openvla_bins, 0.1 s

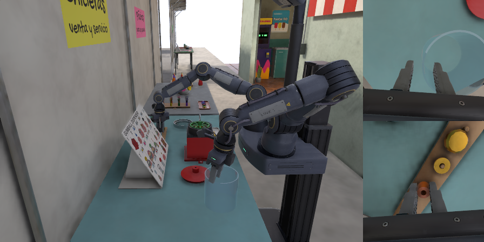R -134 63 1588, 2 94 34, 82 -21 53, 19. L 119 197 878, -15 88 45, 58 -30 76, 33. Base. Camera 641, -2 -94 -34

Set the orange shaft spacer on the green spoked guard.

130 117 122 128 128 128 1 128 128 128 128 128 128 76 128 128 128
